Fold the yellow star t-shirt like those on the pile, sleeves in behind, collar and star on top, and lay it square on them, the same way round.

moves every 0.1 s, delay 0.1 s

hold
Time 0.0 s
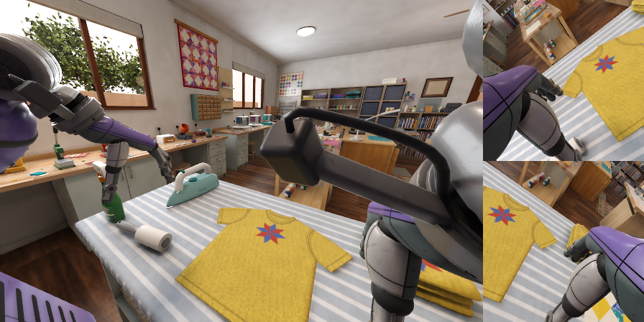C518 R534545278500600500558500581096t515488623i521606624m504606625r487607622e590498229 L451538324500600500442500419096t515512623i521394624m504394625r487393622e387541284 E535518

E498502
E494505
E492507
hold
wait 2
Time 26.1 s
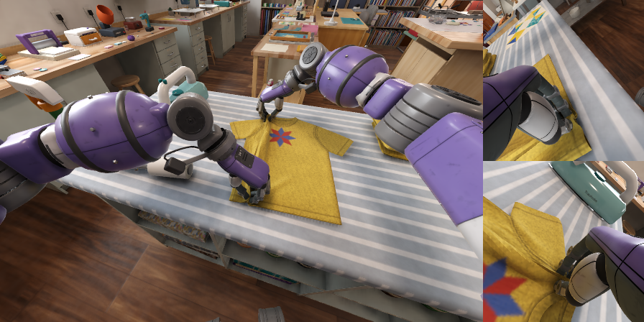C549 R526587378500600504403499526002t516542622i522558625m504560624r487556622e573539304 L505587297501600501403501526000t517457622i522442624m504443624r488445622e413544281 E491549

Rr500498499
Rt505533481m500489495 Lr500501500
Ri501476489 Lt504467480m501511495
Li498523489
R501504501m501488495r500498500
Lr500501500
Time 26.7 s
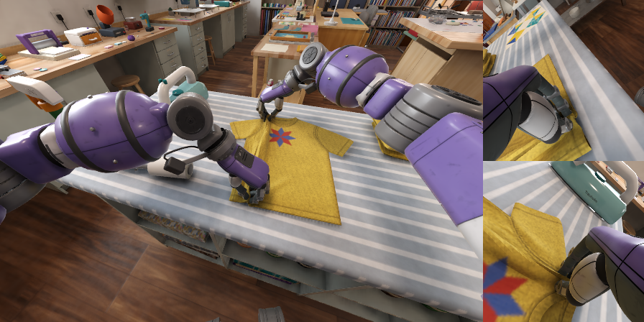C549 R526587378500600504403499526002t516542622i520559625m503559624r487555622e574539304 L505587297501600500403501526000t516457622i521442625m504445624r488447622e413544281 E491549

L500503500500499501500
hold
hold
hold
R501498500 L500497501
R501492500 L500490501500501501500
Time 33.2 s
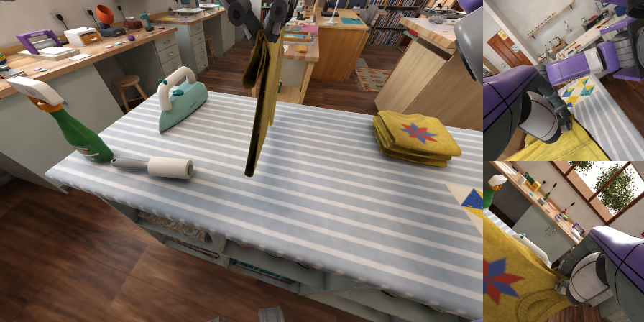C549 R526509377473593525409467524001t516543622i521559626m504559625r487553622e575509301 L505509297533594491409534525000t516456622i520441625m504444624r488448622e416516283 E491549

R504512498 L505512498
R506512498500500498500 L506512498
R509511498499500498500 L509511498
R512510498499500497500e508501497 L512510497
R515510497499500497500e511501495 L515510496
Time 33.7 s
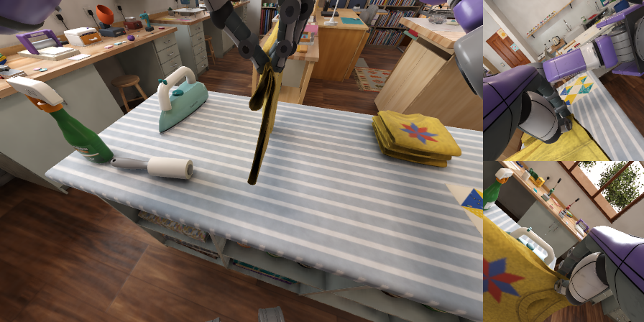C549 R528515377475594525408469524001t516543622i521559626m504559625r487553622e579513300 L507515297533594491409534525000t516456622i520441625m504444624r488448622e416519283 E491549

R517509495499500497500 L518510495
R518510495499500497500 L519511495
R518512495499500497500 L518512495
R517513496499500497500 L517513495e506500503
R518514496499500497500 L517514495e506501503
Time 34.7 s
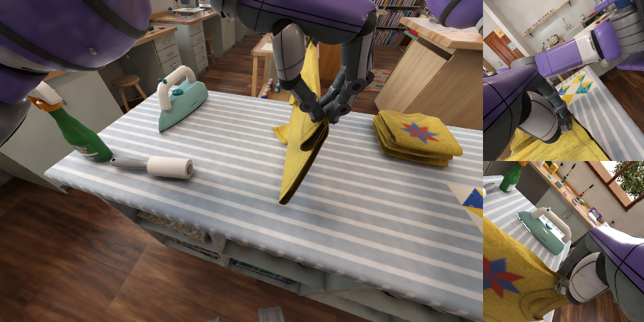C549 R547528372486597520405481525001t516543622i521559626m504559625r487553622e590518295 L525528291533594491409534525000t516456622i520441625m504444624r488448622e424523287 E491549

R517517496498500497500 L517517495
R517516496497500497500 L517517495
R516516496497499497500e508502495 L517516495
R516515496498500497500 L517515496
R517515496498500497500 L517515496
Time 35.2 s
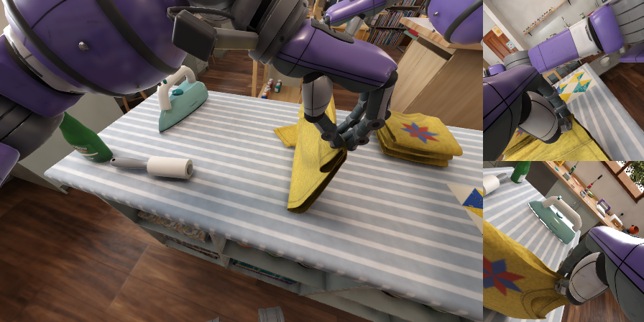C549 R555537370491598515404487525001t516543622i521559626m504559625r487553622e594520293 L534537289533594491409534525000t516456622i520441625m504444624r488448622e429526290 E491549

R517515496497500497500 L516515495
R516514496497500497500 L516514495
R515513496498500497500 L516514496e512501503
R515513496498500497500 L515513496
R515512496498500498500 L514512496
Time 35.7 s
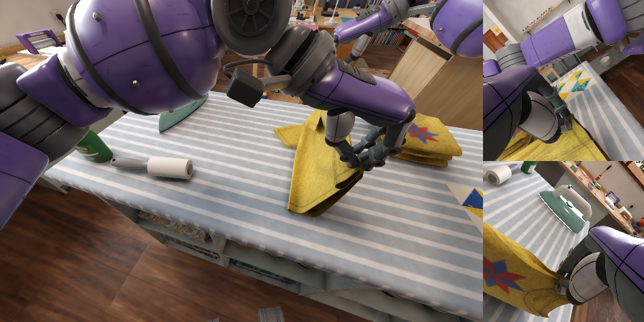C549 R564544367496599511404493526001t516543622i521559626m504559625r487553622e598523291 L542545287533594491409534525000t516456622i520441625m504444624r488448622e435529291 E491549

R514512497497500498500 L514512496
R513511497498500498500 L514512497
R512511497498500498500 L513511497
R512509497498500498500 L511510497
R511509497498500498500 L511508496
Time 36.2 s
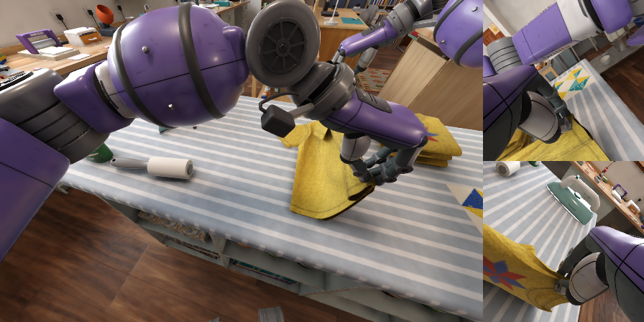C549 R571551366499600508403497526001t516543622i521559626m504559625r487553622e599525290 L550551285533594491409534525000t516456622i520441625m504444624r488448622e441531293 E491549

R510508498498500498500 L510508497
R508507498 L508507498
R505504499499500499500 L505504499
hold
L500500500
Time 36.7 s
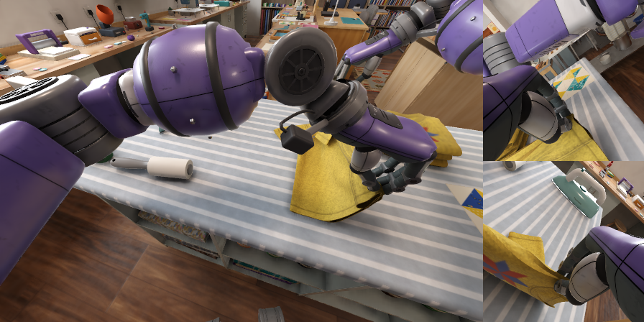C549 R576554364502600505403500526001t516542622i521559626m504559625r487553622e600526289 L554555284533594491409534525000t516456622i520441625m504444624r488448622e445532293 E491549

hold
hold
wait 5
R497500501 L495500501
R494500502 L490500502
R490501503499500500500 L486501503
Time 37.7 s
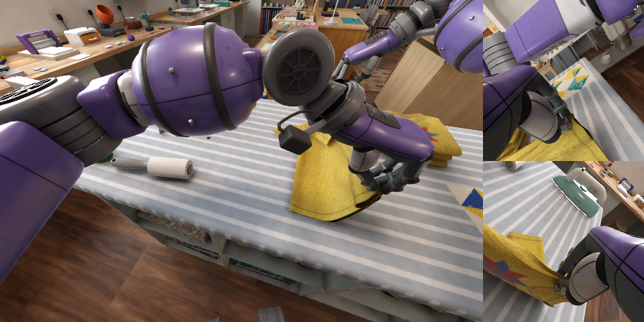C549 R575554365502600505403501526001t516542622i521559626m504559624r487553622e600525290 L553555284533594491409534525000t516456622i520441625m504444624r488448622e444532293 E491549

R489502503 L485501504e487500498
R489502503 L484502505
R488503503 L484502505
R486503504 L484504504
R485505504 L483506504499500500500
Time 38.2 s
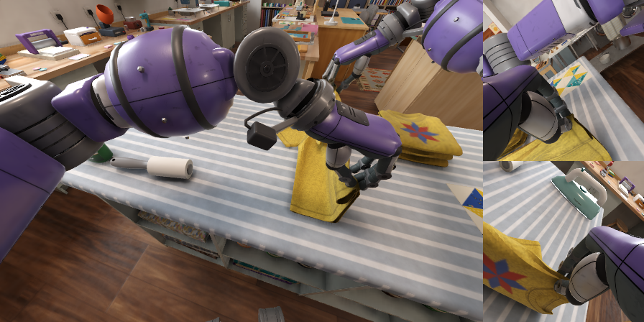C549 R569555366502600504403501526001t516542622i521559626m504559624r487553622e598526291 L545555286533594491409534525000t516456622i520441625m504444624r488448622e437533292 E491549

R484508504 L483508504499500499500
R483510504e496500504 L483509504499500498500
R484511504 L484510504499500498500
R484510504 L484511505499500498500
R485513504499500499500 L485513504500500498500
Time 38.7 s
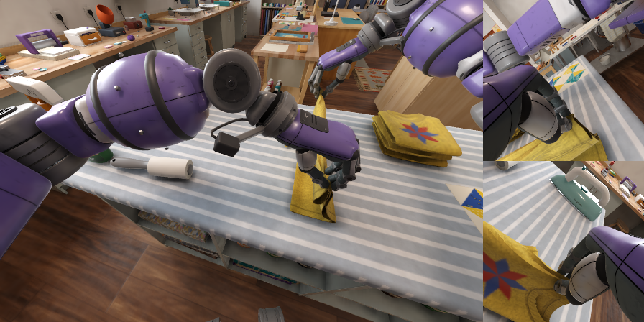C549 R561560368502600504403501526001t516542622i521559626m504559624r487553622e595527293 L537560288535593490410537524000t516456622i520441625m504444624r488448622e429539289 E491549

R486513504 L486513504500500498500
R486514504499500498500 L486514503
R487514503499500497500 L487514503499500499500
R488514503499500497500 L488514503499500499500e488509492
R489514503500500497500 L488514503
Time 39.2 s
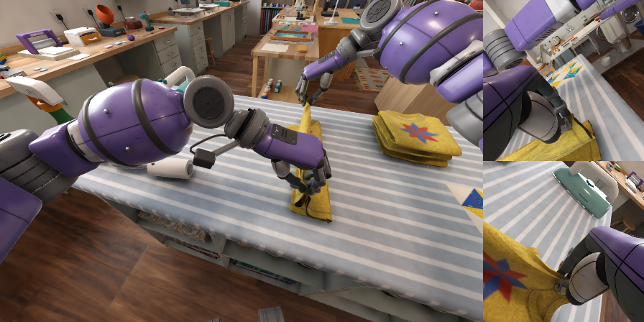C549 R554567370505600502403505526001t516542622i521559626m504558624r487553622e591529296 L530567290538592489411540524000t516456622i520441625m504444624r488448622e422546285 E491549

R489513503500500497500m500488495 L489513503500500499500
R490513503 L490512503
R491512503499500498500 L491511503500500499500
R492511502499500498500t505535479m501488494 L492511502
R492509501500500498500 L493510501
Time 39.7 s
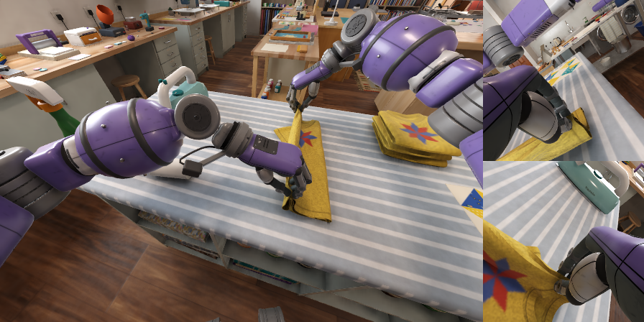C549 R549573372510600501404509526001t516542622i521559626m504558625r487553622e588532298 L524573292540591489412541524000t516456622i520441625m504444624r488448622e417551281 E491549

R494508501500500498500 L494508501
R497505501 L497505501
L499502501
hold
hold
L500500500500500499500
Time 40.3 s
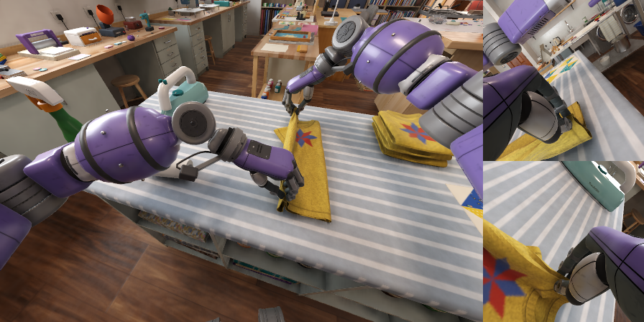C549 R547576372512599500404511526001t516542622i521559626m504558625r487553622e586533299 L522576292540591489412541524000t516456622i520441625m504444624r488448622e415553279 E491549

hold
hold
hold
hold
R497498501 L499501500
R495496502 L497503500
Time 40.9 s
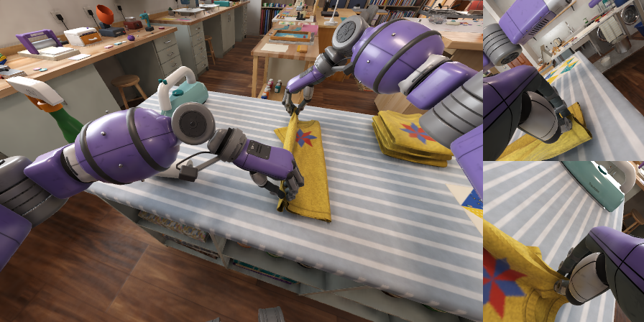C549 R547576372512599500404511526001t516542622i521559626m504558625r487553622e586533299 L522576292541591489412542524000t516456622i520441625m504444624r488448622e415554279 E491549

R492495502500500499500 L495504501
R491496502 L494505501500499499500
R490497503500500498500 L494506501
R490498504499500498500 L493506502
R489500504500500497500 L492507502
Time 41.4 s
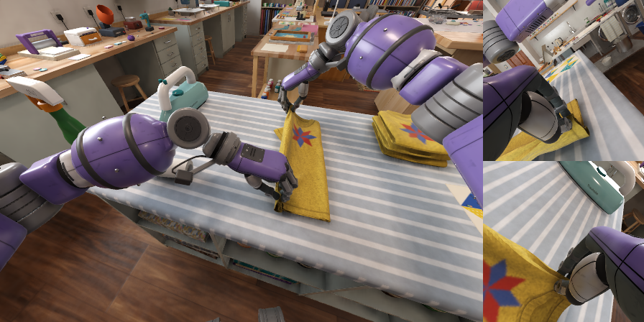C549 R543574373513599500404513525001t516542622i521559626m504558625r487553622e583532301 L520579293541590489413543523000t516456622i520441625m504444624r488448622e413556277 E491549

R489502503500500497500 L491507502
R488503503500500496500 L490507502
R489504503500500496500 L490506503
R489505503501499496500 L491506503
R491506503501500497500 L492505502e495499497
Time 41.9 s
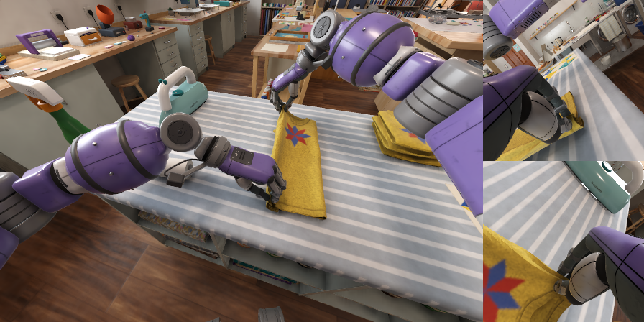C549 R537575375519598500405519525001t516542622i521558626m504558624r487553622e576531303 L515582294542590489413543523000t516456622i520441625m504444624r488448622e411558274 E491549

R493507502500500497500 L493504502
R494507502500500497500 L494503502
R495507501 L495503501
R496506501500500498500 L496502500
R498504500 L498501500
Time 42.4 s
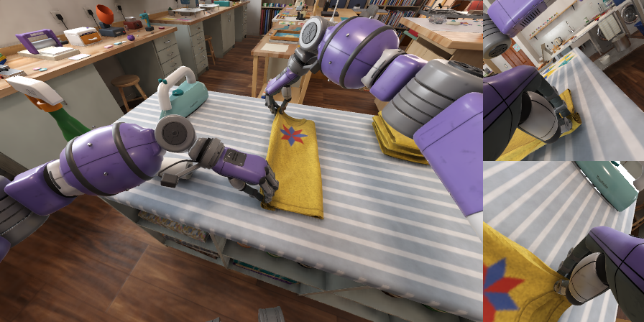C549 R534579376524597501406523525001t516542622i521558626m504558624r487553622e572531305 L512584295541590489413543523000t516456622i520441625m504444624r488448622e408558272 E491549

hold
hold
hold
hold
R498502501500500499500 L499501500
R497504501500500497500
